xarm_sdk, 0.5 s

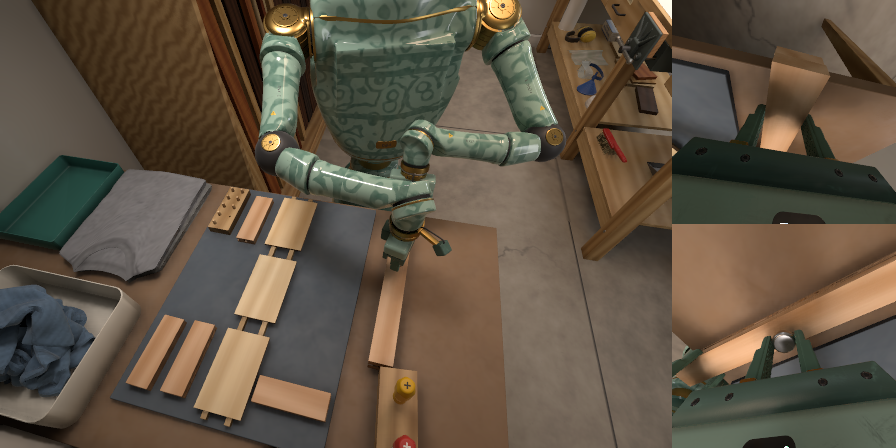R 515 -30 876, 0 0 -100, 85 -53 0, 30. L 363 21 841, 34 -12 -93, 32 95 0, 50. Base. Camera 913 -185 1569, -60 2 -80, 8 100 -3
right.set_servo_cartesian([515.3, -30.4, 875.8, 179.9, 0.1, 57.7])
right.set_gripper_position(233)
left.set_servo_cartesian([363.5, 21.1, 841.2, -180.0, 21.0, 161.2])
left.set_gripper_position(383)
base.move(0.0, 0.0, 0.0)

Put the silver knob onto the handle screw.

right.set_servo_cartesian([516.0, -33.1, 873.2, 179.6, 0.0, -5.9])
right.set_gripper_position(158)
left.set_servo_cartesian([363.9, 21.1, 840.8, -180.0, 20.9, 161.2])
left.set_gripper_position(305)
base.move(-0.2, 0.2, 0.0)
